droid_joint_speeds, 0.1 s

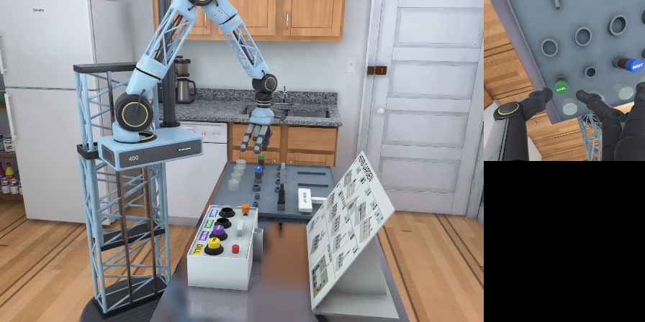R joints -72 25 7 120 -9 37 148, 176 524 1022, 3 -5 -100, 47 -88 6, 43, tips 0 -34 176, 30 125 157, 0 32 178, -30 124 157. Torso joints 580. Camera 1557 -573 1538, -77 55 -31, 58 81 1

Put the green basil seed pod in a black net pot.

[0.00, 0.00, 0.00, 0.00, 0.00, 0.00, 0.00, 0.72, 0.000, 0.000, 0.000, 0.000, 0.000, 0.000, 0.000, 0.000, 0.000, 0.000, 0.000, 0.000, 0.000]
